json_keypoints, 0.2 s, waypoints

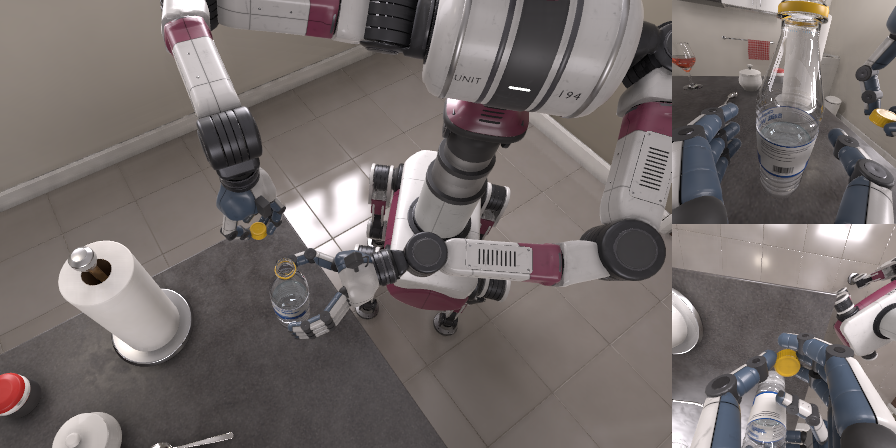R 433 -408 115, 0 0 -100, -85 53 0, 20, tips 0 -17 144, 23 3 140, 0 21 147, -23 18 146. L 539 -308 95, 44 -88 -17, -89 -45 2, 104, tips 0 62 145, 23 -59 147, 0 -59 146, -23 -59 147. Camera 799 -197 790, -51 -8 -86, -20 98 2
{"right": {"points": [433.5, -407.5, 234.7, 450.3, -418.6, 114.7, 416.3, -397.2, 114.7], "thumb": [0.0, -16.7, 144.0], "index": [23.0, 2.9, 140.4], "middle": [0.0, 21.2, 146.9], "ring": [-23.0, 17.5, 146.1]}, "left": {"points": [485.9, -202.8, 115.8, 484.1, -336.3, 96.1, 594.3, -280.3, 94.1], "thumb": [0.0, 61.9, 144.8], "index": [23.0, -59.4, 146.6], "middle": [0.0, -59.4, 146.4], "ring": [-23.0, -59.4, 146.7]}}

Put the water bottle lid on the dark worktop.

{"right": {"points": [432.4, -408.8, 182.8, 442.9, -415.9, 62.8, 421.7, -402.5, 62.8], "thumb": [0.0, 9.8, 130.5], "index": [23.0, 2.4, 140.5], "middle": [0.0, -6.8, 133.8], "ring": [-23.0, -0.5, 139.1]}, "left": {"points": [475.4, -180.5, 120.1, 473.4, -314.2, 100.5, 584.1, -257.8, 98.5], "thumb": [0.0, 62.7, 144.8], "index": [23.0, -59.9, 146.5], "middle": [0.0, -59.9, 146.3], "ring": [-23.0, -59.9, 146.6]}}
